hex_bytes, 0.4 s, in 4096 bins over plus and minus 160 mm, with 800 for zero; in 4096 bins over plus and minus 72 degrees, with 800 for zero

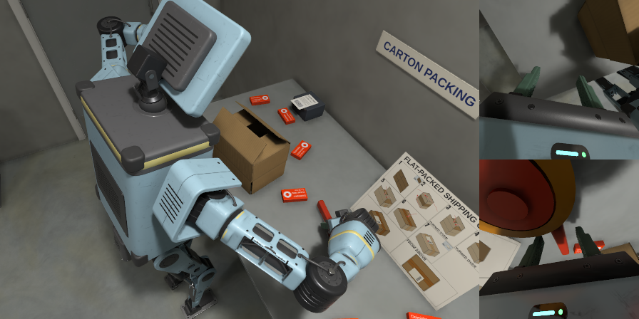R 361 1019 576, -12 86 49, -97 1 -26, 60. L -125 837 1101, 20 98 -3, -14 0 -99, 69. Base. Camera 1066, 2 76 65, 100 -2 0

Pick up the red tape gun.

8487F990080A80C8097368008008008008008005FC800800800
